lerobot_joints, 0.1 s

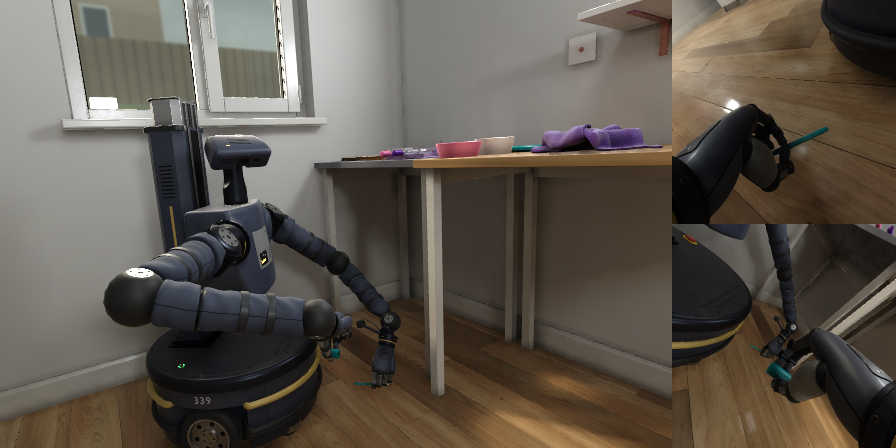R joints 40 92 -57 115 144 -58 -88, 357 -290 360, 2 32 -95, 6 94 33, 14, tips 16 31 125, 24 61 125, 6 59 126, -10 43 56, -22 42 51. L joints 49 24 -90 62 109 -51 -72, 435 69 37, -22 2 -98, 7 100 0, 0, tips 18 -36 106, 19 -54 108, 7 -44 68, -10 -42 60, -22 -40 54. Torso joints 93. Base. Camera 496 -1126 807, -13 98 -17, 99 12 -6
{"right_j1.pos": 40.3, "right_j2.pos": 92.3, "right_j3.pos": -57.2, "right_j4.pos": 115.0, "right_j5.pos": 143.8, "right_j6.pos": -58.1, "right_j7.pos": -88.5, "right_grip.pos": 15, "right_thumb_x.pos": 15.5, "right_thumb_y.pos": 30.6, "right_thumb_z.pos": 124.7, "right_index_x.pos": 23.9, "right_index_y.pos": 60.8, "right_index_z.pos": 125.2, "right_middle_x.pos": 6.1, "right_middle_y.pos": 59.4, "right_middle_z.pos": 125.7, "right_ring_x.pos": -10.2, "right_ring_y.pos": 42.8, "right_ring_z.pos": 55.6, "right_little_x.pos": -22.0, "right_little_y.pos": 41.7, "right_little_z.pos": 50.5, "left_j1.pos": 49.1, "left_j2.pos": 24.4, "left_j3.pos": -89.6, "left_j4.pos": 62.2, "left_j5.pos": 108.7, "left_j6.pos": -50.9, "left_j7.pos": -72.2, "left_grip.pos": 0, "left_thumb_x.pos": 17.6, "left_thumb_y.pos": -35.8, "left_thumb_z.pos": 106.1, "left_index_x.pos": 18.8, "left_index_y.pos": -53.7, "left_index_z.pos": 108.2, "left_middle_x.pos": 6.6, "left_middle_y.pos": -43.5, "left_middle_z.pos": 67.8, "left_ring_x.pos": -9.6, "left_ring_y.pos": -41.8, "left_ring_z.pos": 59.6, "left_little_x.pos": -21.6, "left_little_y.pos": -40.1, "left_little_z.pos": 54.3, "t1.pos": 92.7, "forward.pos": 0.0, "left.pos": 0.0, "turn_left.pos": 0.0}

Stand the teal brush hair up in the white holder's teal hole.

{"right_j1.pos": 40.4, "right_j2.pos": 92.3, "right_j3.pos": -57.1, "right_j4.pos": 115.0, "right_j5.pos": 143.9, "right_j6.pos": -58.2, "right_j7.pos": -88.4, "right_grip.pos": 0, "right_thumb_x.pos": 16.8, "right_thumb_y.pos": 43.0, "right_thumb_z.pos": 121.5, "right_index_x.pos": 23.0, "right_index_y.pos": 53.9, "right_index_z.pos": 123.4, "right_middle_x.pos": 5.8, "right_middle_y.pos": 53.8, "right_middle_z.pos": 123.2, "right_ring_x.pos": -10.4, "right_ring_y.pos": 43.0, "right_ring_z.pos": 55.2, "right_little_x.pos": -21.3, "right_little_y.pos": 40.8, "right_little_z.pos": 51.1, "left_j1.pos": 51.5, "left_j2.pos": 27.7, "left_j3.pos": -92.0, "left_j4.pos": 69.8, "left_j5.pos": 108.0, "left_j6.pos": -49.2, "left_j7.pos": -67.1, "left_grip.pos": 0, "left_thumb_x.pos": 17.8, "left_thumb_y.pos": -37.9, "left_thumb_z.pos": 105.0, "left_index_x.pos": 18.8, "left_index_y.pos": -51.6, "left_index_z.pos": 107.1, "left_middle_x.pos": 6.5, "left_middle_y.pos": -43.7, "left_middle_z.pos": 67.1, "left_ring_x.pos": -9.7, "left_ring_y.pos": -41.9, "left_ring_z.pos": 59.5, "left_little_x.pos": -21.3, "left_little_y.pos": -40.1, "left_little_z.pos": 54.4, "t1.pos": 92.1, "forward.pos": 0.0, "left.pos": 0.0, "turn_left.pos": 0.0}
